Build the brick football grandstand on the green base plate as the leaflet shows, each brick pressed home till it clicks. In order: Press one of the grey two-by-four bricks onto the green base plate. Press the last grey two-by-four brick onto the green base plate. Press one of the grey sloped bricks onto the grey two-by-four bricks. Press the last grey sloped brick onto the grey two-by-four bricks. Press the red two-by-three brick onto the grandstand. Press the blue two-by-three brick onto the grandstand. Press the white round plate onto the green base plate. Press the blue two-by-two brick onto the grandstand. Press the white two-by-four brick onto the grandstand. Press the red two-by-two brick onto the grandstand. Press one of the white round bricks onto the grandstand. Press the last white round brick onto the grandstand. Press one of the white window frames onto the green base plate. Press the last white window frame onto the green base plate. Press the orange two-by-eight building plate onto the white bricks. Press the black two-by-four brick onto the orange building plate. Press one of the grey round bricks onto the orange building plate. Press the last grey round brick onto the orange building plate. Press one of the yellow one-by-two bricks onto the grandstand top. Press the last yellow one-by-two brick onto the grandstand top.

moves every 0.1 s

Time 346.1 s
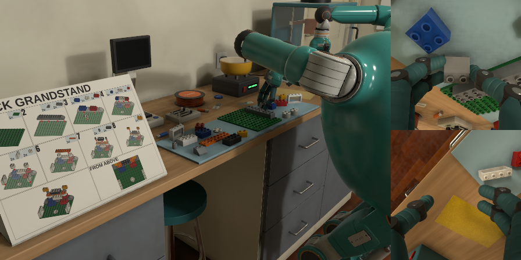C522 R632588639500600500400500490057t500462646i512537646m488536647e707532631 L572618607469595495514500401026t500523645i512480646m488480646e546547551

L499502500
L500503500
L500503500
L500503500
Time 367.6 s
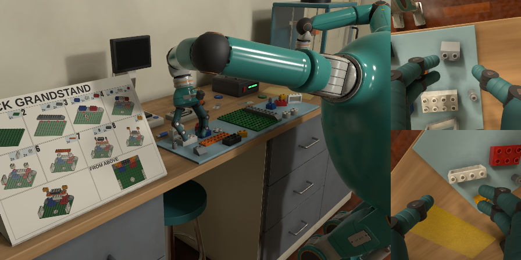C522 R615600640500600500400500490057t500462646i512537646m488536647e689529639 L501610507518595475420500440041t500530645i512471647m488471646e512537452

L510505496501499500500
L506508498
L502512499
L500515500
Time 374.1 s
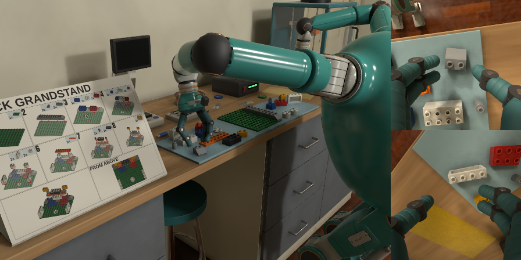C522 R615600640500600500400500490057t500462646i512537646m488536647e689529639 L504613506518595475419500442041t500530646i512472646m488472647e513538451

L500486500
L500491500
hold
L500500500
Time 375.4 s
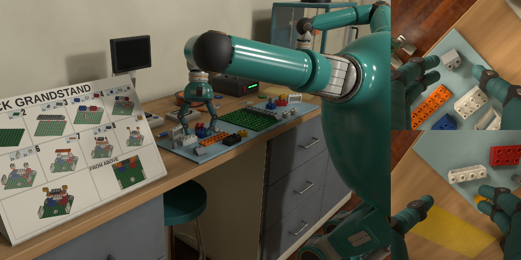C522 R615600640500600500400500490057t500462646i512537646m488536647e689529639 L504606506498595469400500508041t500530646i512472646m488472647e513536451

L502498498500535500500
L501499498500534500500
L501499499500534501500
L502500499500535501500
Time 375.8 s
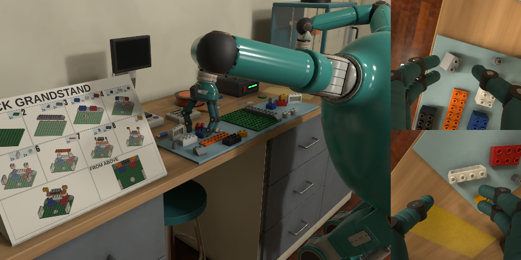C522 R615600640500600500400500490057t500462646i512537646m488536647e689529639 L505605505482595475417499556041t500530646i512472646m488472647e515536447

L502500498499535500500
L501500498499535500500
L501500498500534500500
L501500498500534500500
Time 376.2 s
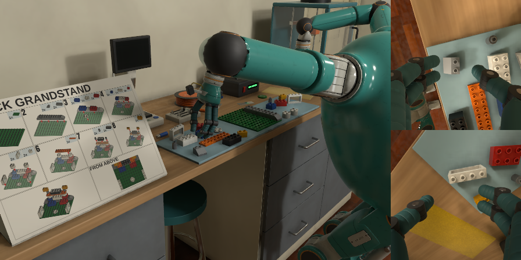C522 R615600640500600500400500490057t500462646i512537646m488536647e689529639 L505605505472595487456500590041t500530646i512472646m488472647e519536440

L501500498500535500500
L501500497500535500500
L501501497500535500500
L501501498500535500500e518502479
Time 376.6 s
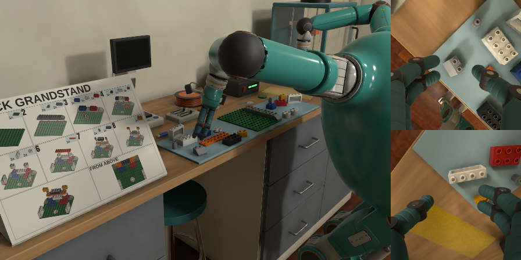C522 R615600640500600500400500490057t500462646i512537646m488536647e689529639 L505606504470595502507500600041t500530646i512472646m488472647e526534431

L500502498500535500500
L500502498500535500500
L500503497499534500500
L500503498500535501500
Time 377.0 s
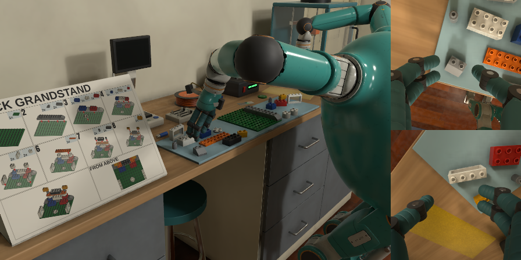C522 R615600640500600500400500490057t500462646i512537646m488536647e689529639 L505606503475595517555500583041t500530646i512472646m488472647e534535423

L500504498500534500500
L500505499500528500500
L500506499500521500500e504503496
L500505499500512500500e502504497
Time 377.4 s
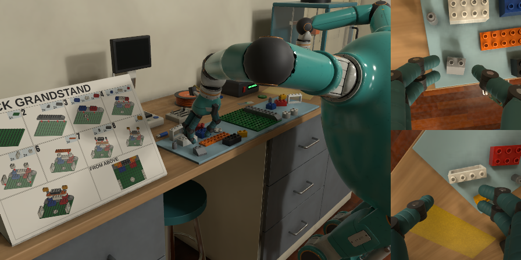C522 R615600640500600500400500490057t500462646i512537646m488536647e689529639 L506609503483595525582500557041t500530646i512472646m488472647e538535419

hold
hold
hold
hold
L501506501
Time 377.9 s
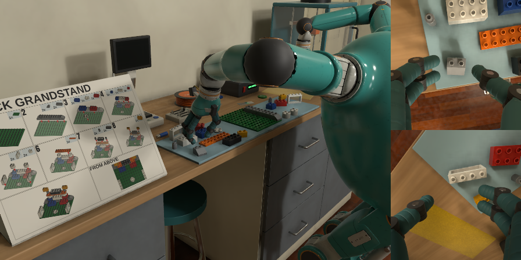C522 R615600640500600500400500490057t500462646i512537646m488536647e689529639 L506609503483595526583500556041t500530646i512472646m488472647e538536419

L502513502499500500500
L501518501
L500519500t500495500i500504500m500505500
L500516500t500494500
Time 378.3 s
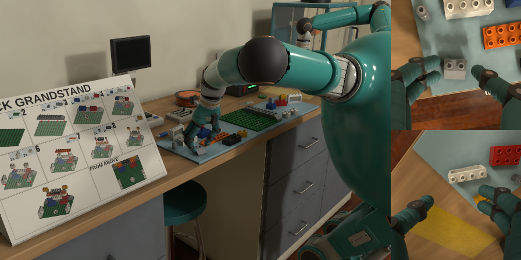C522 R615600640500600500400500490057t500462646i512537646m488536647e689529639 L506617503483595525583500556037t500528646i512473646m488474647e535535421

L500510500t500494500i500505500m500505500
L500505500t500494500i500504500m500505500
Lt500494500i500504500m500506500
Lt500499500i500504501m500501500
Lt500492497i500505499m500506498
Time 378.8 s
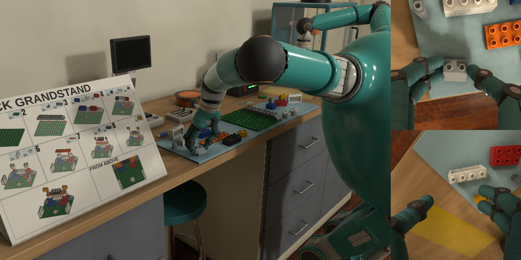C522 R615600640500600500400500490057t500462646i512537646m488536647e689529639 L506619503483595525583500556029t500523646i512477647m488477647e534535422

Lt500484493i500511496m500513495
Lt500477490i500516494m500518494
Lt500479491m500517494
Li500517495m500518494
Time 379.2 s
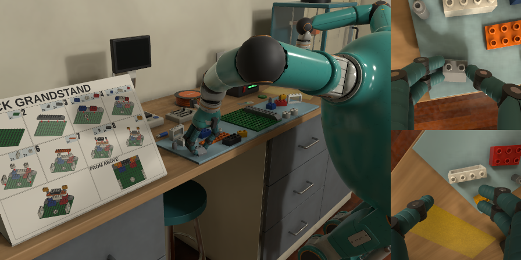C522 R615600640500600500400500490057t500462646i512537646m488536647e689529639 L506619503483595525583500556026t500521645i512478646m488478647e534535422

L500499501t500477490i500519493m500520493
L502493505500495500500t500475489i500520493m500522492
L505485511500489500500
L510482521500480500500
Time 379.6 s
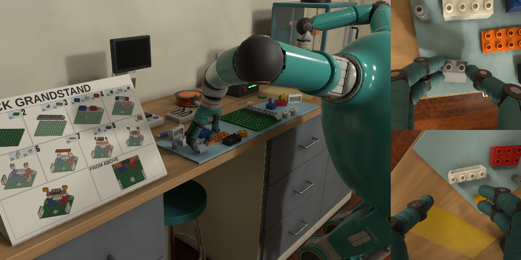C522 R615600640500600500400500490057t500462646i512537646m488536647e689529639 L507615506481595523578500562025t500520645i512478646m488478647e533535423

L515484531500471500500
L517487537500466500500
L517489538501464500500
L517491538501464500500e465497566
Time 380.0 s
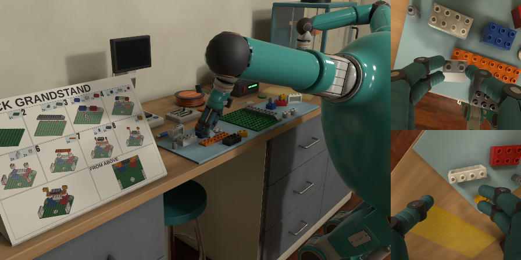C522 R615600640500600500400500490057t500462646i512537646m488536647e689529639 L514609520472595512542500591012t500513643i512484645m488484645e518536442

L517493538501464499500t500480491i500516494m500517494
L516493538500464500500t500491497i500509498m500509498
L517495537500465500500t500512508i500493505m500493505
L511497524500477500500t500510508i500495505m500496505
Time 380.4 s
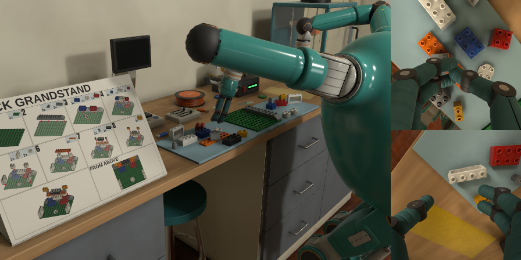C522 R615600640500600500400500490057t500462646i512537646m488536647e689529639 L520607536470595497491501600000t500501639i512493643m488494643e508534472

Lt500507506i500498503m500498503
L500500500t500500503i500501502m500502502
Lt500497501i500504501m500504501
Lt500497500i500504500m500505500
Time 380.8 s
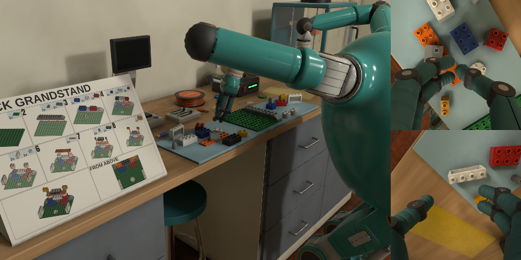C522 R615600640500600500400500490057t500462646i512537646m488536647e689529639 L521606538470595494483501599000t500507646i512491647m488492647e508534476

Lt500499499m500502499
L500497500t500503500i500498500m500497500
L500493500t500513501i500488501m500487501
L500489500t500521500i500480500m500479500
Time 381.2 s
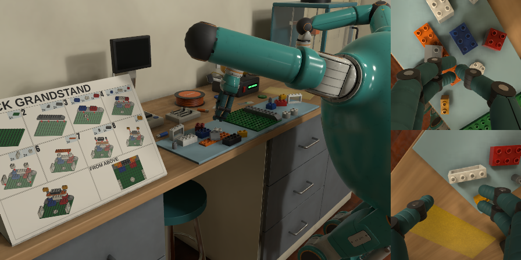C522 R615600640500600500400500490057t500462646i512537646m488536647e689529639 L522605538470595495483500599002t500510646i512490647m488491647e508534476

L500486500t500520500i500481500m500480500
L500486500
L500489499
L500493499
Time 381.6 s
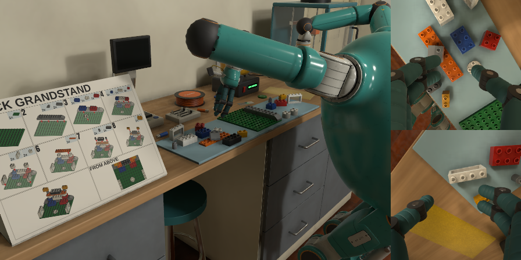C522 R615600640500600500400500490057t500462646i512537646m488536647e689529639 L522600538470595495483500599040t500529646i512472647m488472647e509532474

L500497500
hold
hold
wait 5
L501492500501500496500
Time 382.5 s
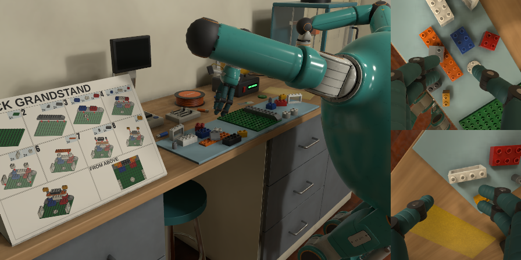C522 R615600640500600500400500490057t500462646i512537646m488536647e689529639 L522599538470595495483500599042t500530646i512472647m488471647e509532474

L502483500501500490500
L502474500502500485500
L503469500503500482500
L503472500503500484500
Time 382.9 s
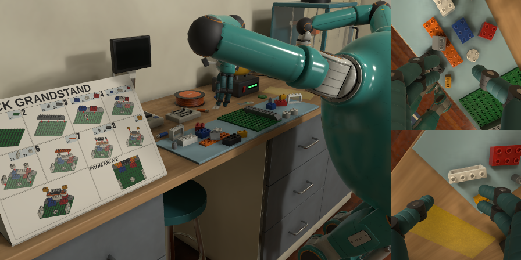C522 R615600640500600500400500490057t500462646i512537646m488536647e689529639 L523589539490599498483500599042t500530646i512472647m488471647e510530468

L502480500502500489500
L501490500501500494500
hold
hold
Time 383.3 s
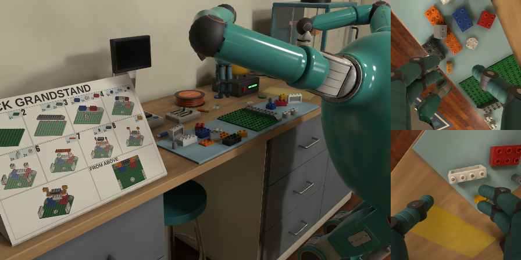C522 R615600640500600500400500490057t500462646i512537646m488536647e689529639 L524583539500600500483500599042t500530646i512472647m488471647e511529465

hold
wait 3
L499501498500509502500
L498503496500519504500e502497496
L497508493500527506500
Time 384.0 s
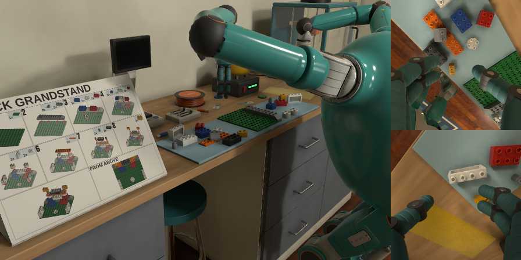C522 R615600640500600500400500490057t500462646i512537646m488536647e689529639 L523584538498600500497500600042t500530646i512472647m488471647e511529465

L497512492500532507500
L496516492501534507500
L496517492502535506500
L496518492503535506500
